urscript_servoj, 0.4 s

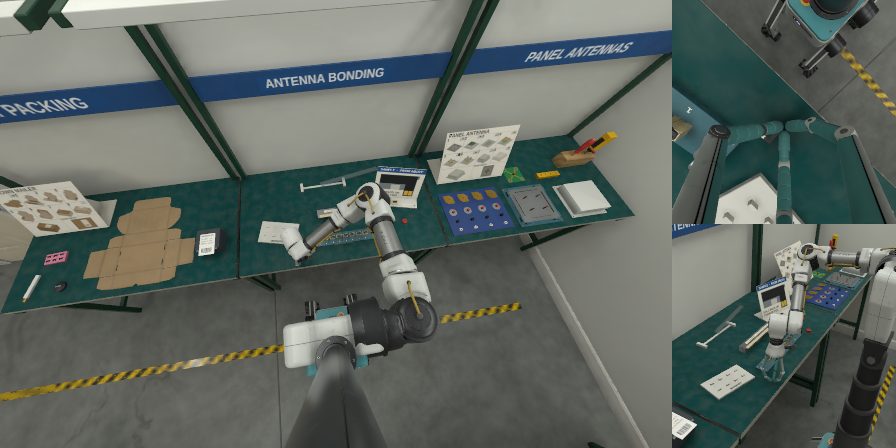R joints 86 3 -125 108 72 -59 9, 390 117 11, 0 0 -100, -23 97 0, 4, tips 0 -8 199, 8 4 199, -7 4 199. Torso joints 457. Base. Camera 39 -13 1159, 41 -6 -91, -16 -99 0
servoj([1.4923, 0.0526, -2.1815, 1.8846, 1.2584, -1.0238, 0.1495])
rq_move(250)
set_thumb([0.000, -0.008, 0.199])
set_index([0.008, 0.004, 0.199])
set_middle([-0.007, 0.004, 0.199])
set_torso([0.457])
set_base([0.000, 0.000, 0.0000])

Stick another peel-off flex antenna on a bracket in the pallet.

servoj([1.4584, 0.0556, -2.1569, 1.8960, 1.2274, -1.0626, 0.3951])
rq_move(246)
set_thumb([0.000, -0.009, 0.200])
set_middle([-0.008, 0.005, 0.200])
